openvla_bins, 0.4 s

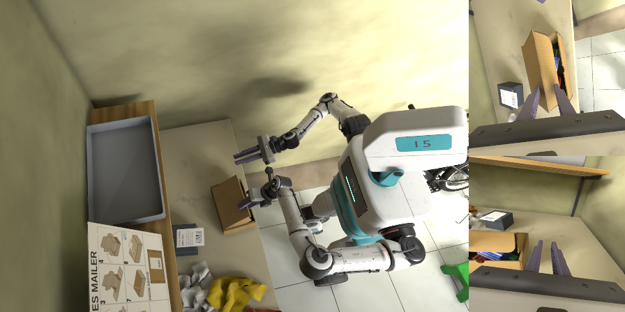R 12 16 1492, -92 33 22, -19 -85 49, 22. L 46 211 1384, -48 41 77, 86 3 52, 38. Base. Camera 2235, 2 -47 -88

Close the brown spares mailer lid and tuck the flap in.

128 127 129 128 129 129 44 138 136 150 112 84 151 75 128 128 128
